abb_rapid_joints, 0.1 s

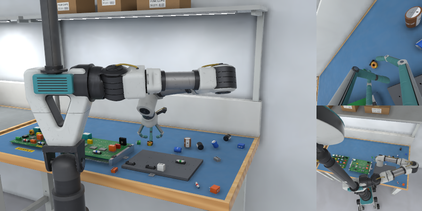R joints 106 84 -124 143 -150 60 77, 455 -283 69, 71 2 -71, -71 -2 -71, 64, tips 0 53 154, 27 15 199, -27 15 200. Torso joints 377. Base. Camera -1045 -452 599, 97 9 -25, 8 -100 -2
MoveAbsJ [105.7,83.5,-123.8,143.0,-150.0,59.7,76.7], vmax, fine, tool0;
g_MoveTo 63.9;
Set_thumb [0.0,53.3,154.0];
Set_index [26.8,15.1,199.4];
Set_middle [-27.0,15.2,199.9];
Set_torso [376.7];
Set_base [0.0,0.0,0.0];

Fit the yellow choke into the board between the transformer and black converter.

MoveAbsJ [104.5,82.0,-124.1,142.5,-151.7,59.7,78.6], vmax, fine, tool0;
Set_thumb [0.0,53.3,153.9];
Set_index [26.8,15.1,199.7];
Set_middle [-27.0,15.3,199.8];
Set_base [-0.1,-0.2,0.0];
